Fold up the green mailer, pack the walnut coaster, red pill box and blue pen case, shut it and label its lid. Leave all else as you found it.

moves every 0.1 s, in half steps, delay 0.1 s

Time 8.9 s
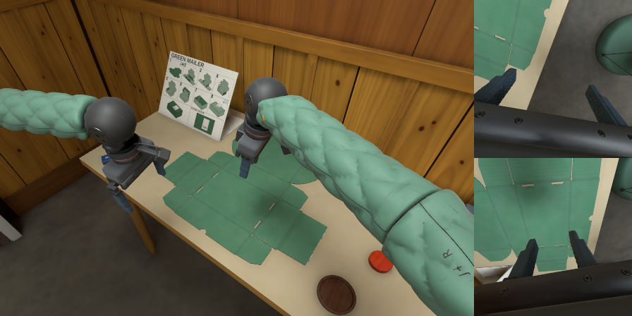C543 R503627373485598508454500411050e555566250 L440627356503600506454507412110e316584379

hold
Re508534517
Re514554519
Re516562521
Re511556522
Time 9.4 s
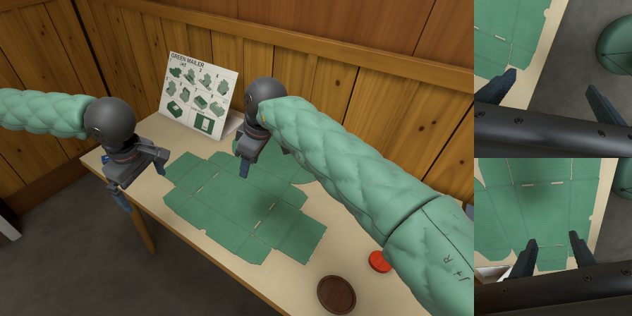C543 R503627373485598508454500411050e558573251 L440627356503600506454507412110e316584379

hold
Re501522514
hold
hold
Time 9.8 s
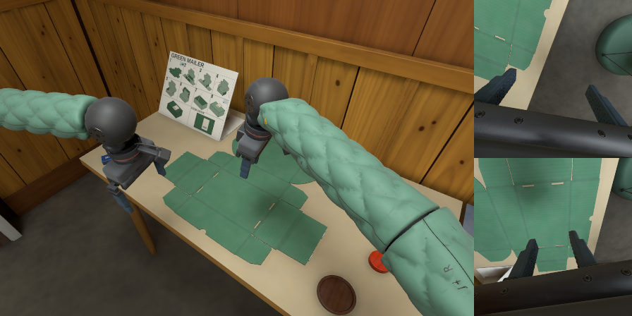C543 R503627373485598508454500411050e559577251 L440627356503600506454507412110e316584379

hold
B501501499
B505506493
B512513482
